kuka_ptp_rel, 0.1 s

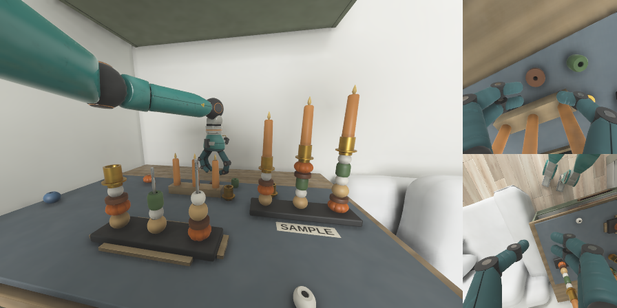R joints 126 56 -78 110 -63 91 150, 391 -70 294, 1 -1 -100, -36 93 -1, 34, tips 0 -26 146, 12 25 147, -12 25 147. L joints 64 79 -49 72 -92 85 -76, 514 510 65, 0 0 -100, 12 -99 0, 47, tips 0 33 130, 12 -32 131, -12 -31 131. Torso joints 450. Base. Head 46 11. Camera 170 67 247, 68 70 -19, 72 -70 0

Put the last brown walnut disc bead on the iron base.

R: GRIP(33.9)
L: PTP_REL {A1 -0.34, A2 -0.74, A3 -0.24, A4 -1.08, A5 -0.32, A6 -0.74, A7 -0.60}
L: GRIP(47.1)
